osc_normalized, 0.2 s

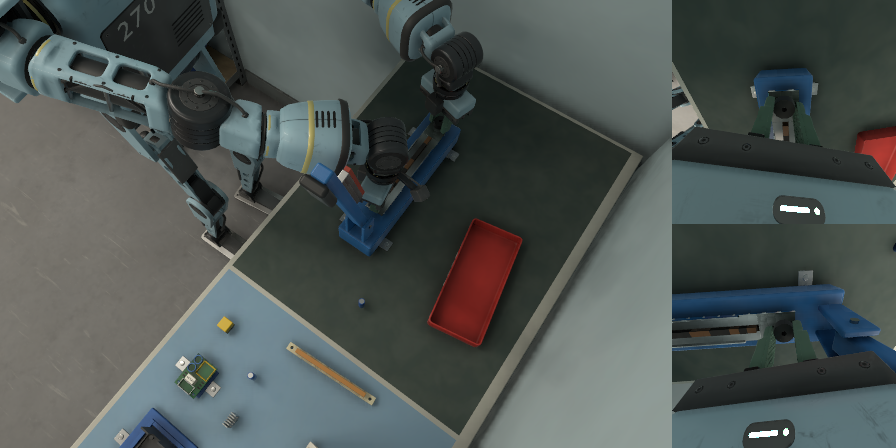R 582 -24 88, -1 -4 -100, 10 -99 4, 25. L 600 210 87, 0 0 -100, 94 -35 0, 27. Base. Camera 778 -431 1055, -23 30 -92, 84 53 -4

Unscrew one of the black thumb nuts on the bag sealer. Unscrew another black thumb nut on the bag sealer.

[0.000, 0.000, 0.000, 0.000, 0.001, 0.033, 1.00, 0.000, 0.000, 0.000, 0.002, -0.001, 0.047, 1.00, 0.000, 0.000, 0.000]
